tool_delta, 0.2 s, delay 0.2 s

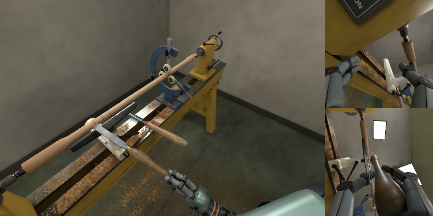R 22 530 187, -81 -27 52, 24 -96 -12, 13, tips 0 -15 143, 12 14 146, -12 15 146. L -409 639 24, -51 16 85, 39 -84 39, 90, tips 0 54 146, 12 -52 147, -12 -52 147. Base. Head -17 46. Camera 1660, 0 72 70, 100 0 0

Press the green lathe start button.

R497488518504501500488t500516494i500480489m500478488 L560450463507536498499t500500499i500500499m500500499 B500500500
